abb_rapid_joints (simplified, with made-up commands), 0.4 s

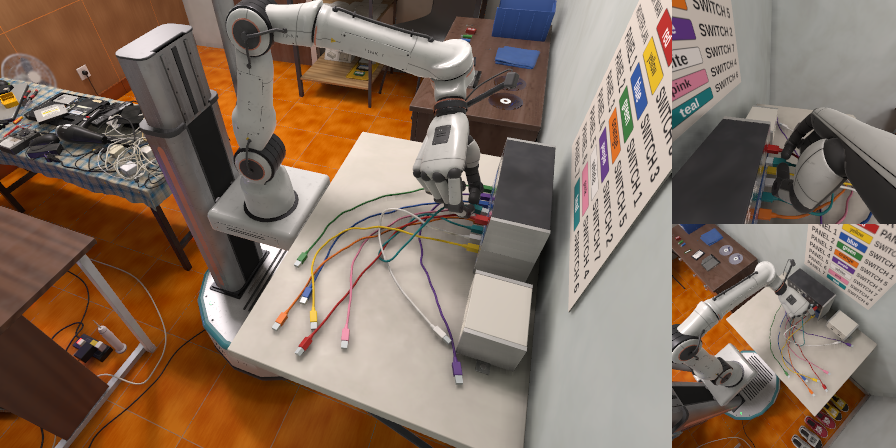R joints -7 4 100 -75 86 109, 635 -115 117, 46 -15 -87, -22 -97 5, 0, tips 24 52 155, 27 81 157, 9 64 89, -14 61 79, -31 60 72. Torso joints 309. Base. Camera 618 -735 698, -29 62 -73, 93 37 -5
MoveAbsJ [-6.9,3.8,100.1,-74.9,85.7,108.8], v10, fine, tool0;
g_MoveTo 0.0;
Set_thumb [24.5,51.9,154.7];
Set_index [26.6,81.3,156.7];
Set_middle [9.2,64.1,88.6];
Set_ring [-14.0,60.8,79.2];
Set_little [-31.3,59.6,71.9];
Set_torso [309.5];
Set_base [0.0,0.0,0.0];

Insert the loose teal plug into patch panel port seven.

MoveAbsJ [-6.8,3.5,100.8,-74.8,84.2,110.0], v10, fine, tool0;
Set_thumb [26.6,64.8,148.9];
Set_index [28.4,68.5,150.2];
Set_middle [9.3,64.2,88.6];
Set_ring [-14.2,61.1,78.8];
Set_little [-30.8,59.6,71.9];
Set_base [-0.1,0.0,0.0];
